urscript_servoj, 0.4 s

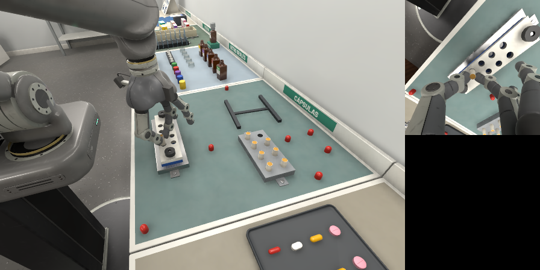R joints 98 48 109 143 -72 79 -22, 349 -50 72, 0 0 -100, 74 68 0, 6, tips 0 -16 175, 30 95 176, 0 14 178, -30 94 177. Torso joints 665. Base. Camera 361 -472 407, 18 74 -65, 96 -28 -6
servoj([1.7179, 0.8325, 1.8943, 2.4913, -1.2613, 1.3817, -0.3868])
rq_move(245)
set_thumb([0.000, -0.016, 0.175])
set_index([0.030, 0.095, 0.176])
set_middle([0.000, 0.014, 0.178])
set_ring([-0.030, 0.094, 0.177])
set_torso([0.665])
set_base([0.000, 0.000, 0.0000])

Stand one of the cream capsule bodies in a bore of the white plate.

servoj([1.7026, 0.8325, 1.8540, 2.5043, -1.2795, 1.3466, -0.3639])
rq_move(255)
set_thumb([0.000, -0.009, 0.172])
set_middle([0.000, 0.001, 0.173])
set_base([0.000, 0.000, -0.0002])
